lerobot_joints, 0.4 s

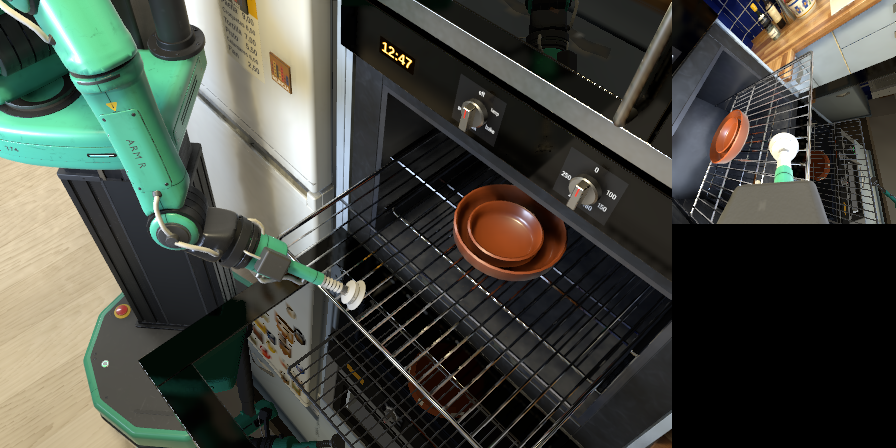R joints -49 29 29 107 -48 -45 59, 290 490 59, 2 83 -56, 69 -42 -59, 40. Torso joints 895. Camera 720 491 800, -60 -4 -80, -8 100 0
{"j1.pos": -49.3, "j2.pos": 28.6, "j3.pos": 29.0, "j4.pos": 107.3, "j5.pos": -47.9, "j6.pos": -45.1, "j7.pos": 58.8, "grip.pos": 100, "t1.pos": 894.5}

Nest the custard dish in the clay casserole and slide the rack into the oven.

{"j1.pos": -33.6, "j2.pos": 42.0, "j3.pos": 27.8, "j4.pos": 96.6, "j5.pos": -75.9, "j6.pos": -62.2, "j7.pos": 60.2, "grip.pos": 100, "t1.pos": 894.5}
